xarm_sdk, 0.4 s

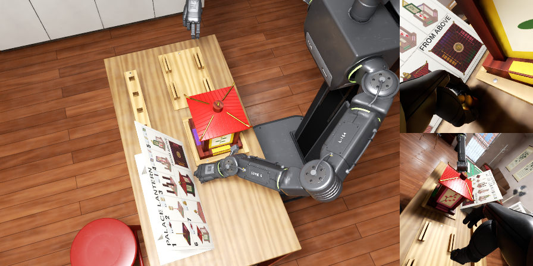R 464 -279 281, -1 0 -100, 36 93 0, 51, tips 13 8 105, 20 71 106, 5 71 105, -8 34 56, -18 33 50. L 556 180 17, 0 0 -100, -92 39 0, 23, tips 13 -20 104, 20 -55 105, 5 -56 105, -8 -34 54, -18 -33 49. Base. Camera 718 598 1296, -13 -42 -90, -96 28 1
right.set_servo_cartesian([463.6, -278.7, 281.3, 179.9, -0.4, 158.7])
right.set_gripper_position(534)
right.move_thumb(12.6, 7.7, 104.9)
right.move_index(19.6, 70.9, 105.6)
right.move_middle(5.3, 70.8, 105.3)
right.move_ring(-8.3, 34.0, 55.5)
right.move_little(-17.6, 33.1, 50.1)
left.set_servo_cartesian([556.0, 180.2, 16.5, 179.9, 0.2, -112.7])
left.set_gripper_position(239)
left.move_thumb(13.2, -20.4, 103.8)
left.move_index(19.6, -55.1, 105.1)
left.move_middle(5.2, -56.4, 104.8)
left.move_ring(-8.4, -33.7, 53.9)
left.move_little(-18.0, -32.9, 48.9)
base.move(0.0, 0.0, 0.0)

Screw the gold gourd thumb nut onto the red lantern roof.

right.set_servo_cartesian([463.4, -278.6, 281.4, 179.9, -0.3, 158.7])
right.set_gripper_position(533)
right.move_thumb(12.5, 7.4, 104.8)
right.move_index(19.6, 71.0, 105.6)
right.move_ring(-8.3, 34.0, 55.4)
right.move_little(-18.2, 33.1, 49.5)
left.set_servo_cartesian([554.5, 188.9, 73.6, 180.0, 0.0, -109.0])
left.set_gripper_position(74)
left.move_thumb(16.0, -48.7, 93.2)
left.move_index(18.0, -41.5, 100.3)
left.move_middle(4.3, -42.4, 98.8)
left.move_ring(-8.4, -33.7, 51.3)
left.move_little(-16.9, -32.9, 46.5)
base.move(-0.1, -0.1, 0.0)
